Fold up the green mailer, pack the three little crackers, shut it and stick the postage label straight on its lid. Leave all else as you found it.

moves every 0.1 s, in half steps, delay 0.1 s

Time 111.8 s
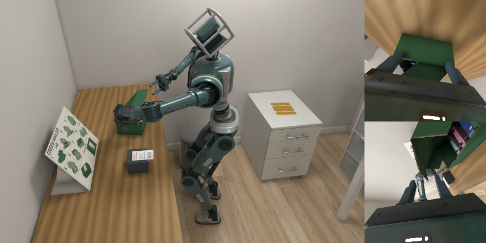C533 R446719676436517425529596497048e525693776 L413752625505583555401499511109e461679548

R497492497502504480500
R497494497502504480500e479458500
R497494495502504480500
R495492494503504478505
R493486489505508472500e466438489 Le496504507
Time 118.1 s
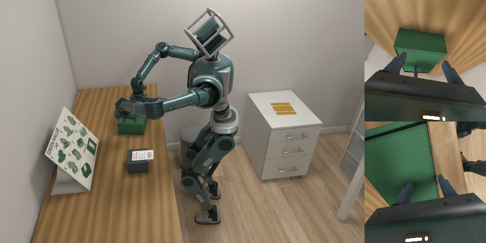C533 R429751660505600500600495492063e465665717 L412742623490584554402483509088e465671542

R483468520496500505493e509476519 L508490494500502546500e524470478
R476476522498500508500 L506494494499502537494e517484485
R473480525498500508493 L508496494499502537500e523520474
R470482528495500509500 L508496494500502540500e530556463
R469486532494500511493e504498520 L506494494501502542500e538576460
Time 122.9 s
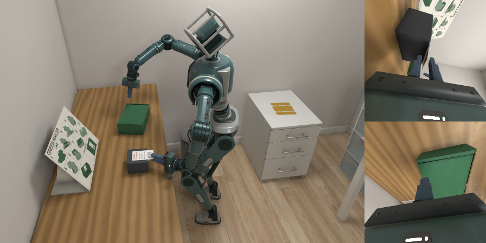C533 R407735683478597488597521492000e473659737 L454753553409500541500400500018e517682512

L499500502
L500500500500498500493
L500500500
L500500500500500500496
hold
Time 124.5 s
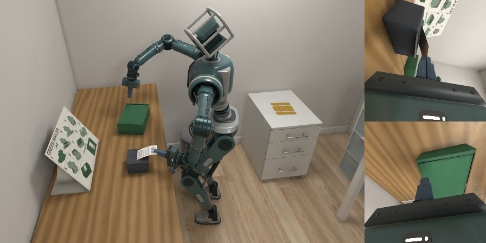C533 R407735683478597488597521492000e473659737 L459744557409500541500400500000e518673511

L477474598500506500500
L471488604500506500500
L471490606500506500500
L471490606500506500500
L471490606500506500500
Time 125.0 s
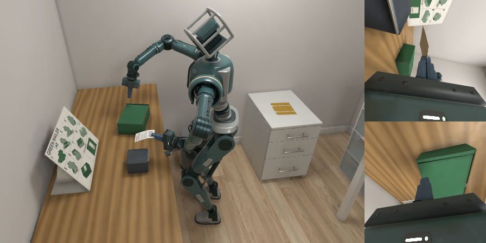C533 R407735683478597488597521492000e473659737 L454736582411500545500400500000e517678511

L471490604500506500500
L471492604500506500500
L469496604500506500500e453588535
L465500602500506500500e447588548
L464506602500506500500e444586558
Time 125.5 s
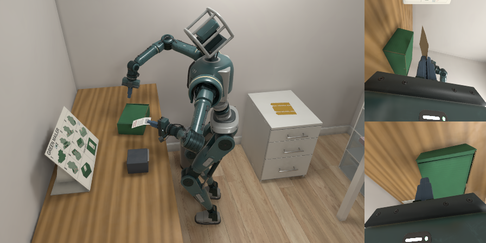C533 R407735683478597488597521492000e473659737 L445734610413500550500400500000e508701517

L460512601500506500500
L458516600
L458518598500504500500
L460518592498506499500
L463516585e454536572
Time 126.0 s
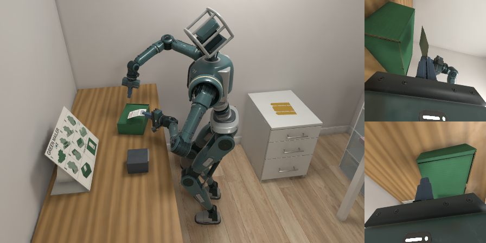C533 R407735683478597488597521492000e473659737 L435737637416499554501400500000e493722535

L467514571501502498500e461526563
L474512557501502498500e471518552
L486508531
hold
hold
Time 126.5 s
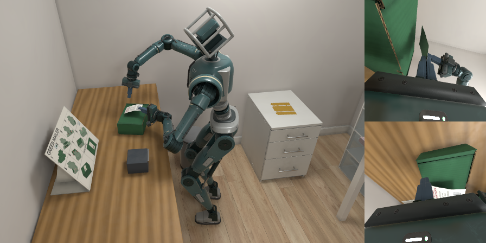C533 R407735683478597488597521492000e473659737 L427740655417500556500400500000e485729551

hold
hold
hold
R500514454 L500518500
R499528410 L500534500
R498538392e463518417 L501536498
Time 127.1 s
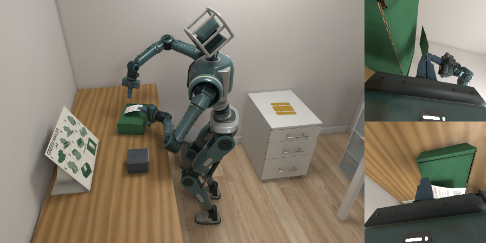C533 R407737677478597487597521492000e469661731 L427743655417500556500400500000e486730551

R497542405e470522421 L500526500
R499548437e480530445 L500516500
R499550470500498500500e489528469 L500506500
R500540494 L500500500
R501526498
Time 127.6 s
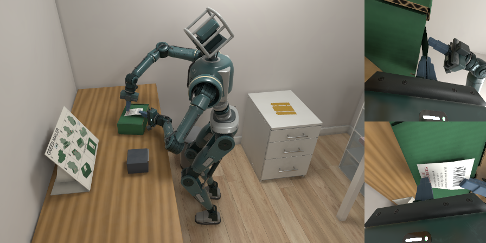C533 R406748660479597488598521492000e465666718 L427747654417500556500400500000e487732552

R500516500
R500516500
R499516502
hold
hold
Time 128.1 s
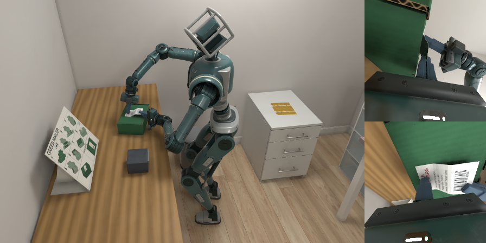C533 R406751659478597488597521493000e464668717 L427747655417501556500400500000e486731552

L500496500500500500509
L503492497500500500513
L519492487
R499514502 L533492469500500500508
R499504502 L538484441
R502490501 L533476416500500500512e532452420
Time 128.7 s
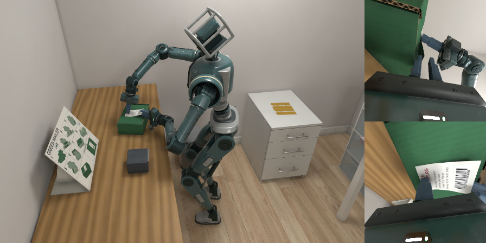C533 R406751659478597488597521493000e464668718 L431745651417501556499400500021e489730548

R521480500 L518464403e532432412
R539478498 L505456399501500503518e534420414
R547496498 L495454402
R541516496 L491456409500500500521
R526524498 L492456413
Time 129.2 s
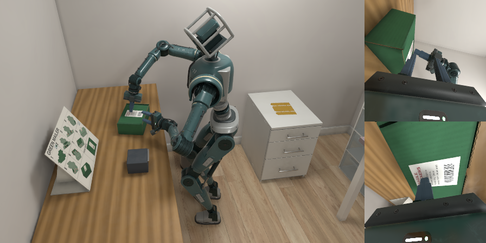C533 R413748659478597488597521493000e466663721 L435736626417500556500400500048e498713526

R509522499 L493458416500500500514
R502516501 L494466433
R500514500 L496478453
L495488475
R502512501
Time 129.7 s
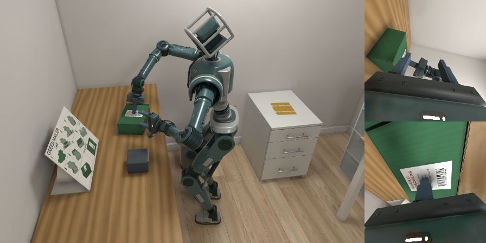C533 R416751659478597487597521492000e466664721 L434726607417501556499400500070e507693515

R506494500
R515476499e506476506
R535474496e510466509 L500500500
R549486497
R542512499
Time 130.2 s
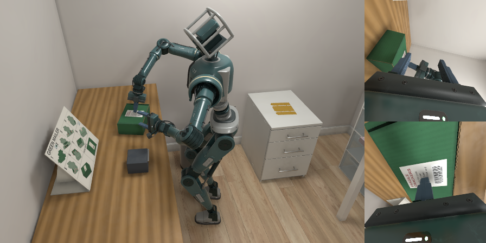C533 R421748658479597487598521493000e467659723 L434726606417501556500400500070e508692515

R523528499
R509530499
R503520499
R501514498
R502508501
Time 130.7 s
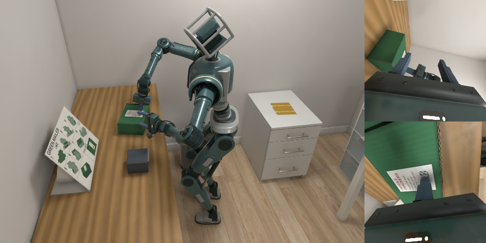C533 R426752658478597487597521493000e467660723 L434725606417500556500400500070e508692515

R503476503
R507440513500500500516e517460520
R518422537e532444546
R532430565500500500529e543450568
R537444581e552462581
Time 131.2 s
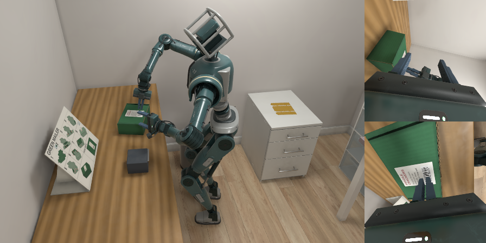C533 R428742662478597487597521492010e470653728 L434726606417500556500400500070e508692515

R539456584501500498526e556472581
R540460584e563480581
R540460584500500500523e569486579
R540460584e576490577
R540464580
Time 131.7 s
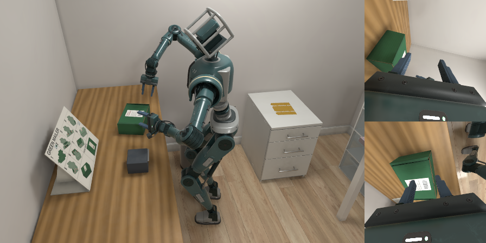C533 R438729683478597487597521492054e486646750 L434726606417501556500400500070e508692515

R524478550
hold
hold
R500502500
hold
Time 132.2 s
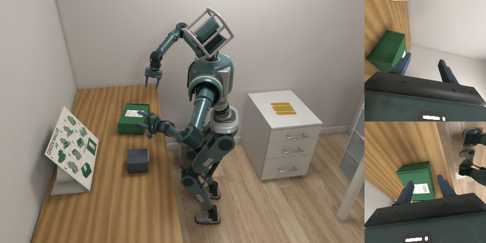C533 R444724694478597487597521492060e497646759 L434726606417501556499400500070e508692515

hold
hold
hold
hold
hold
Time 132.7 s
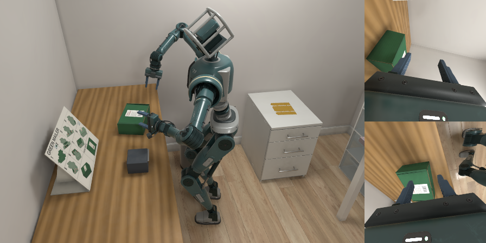C533 R444724694478597487598521492060e497646759 L434726606417501556500400500070e508692515

hold
hold
hold
hold
hold
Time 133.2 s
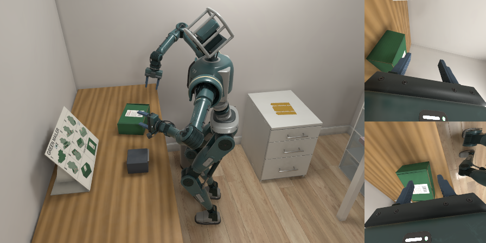C533 R444724694478597487598521492060e497646759 L434726606417501556500400500070e508692515

done
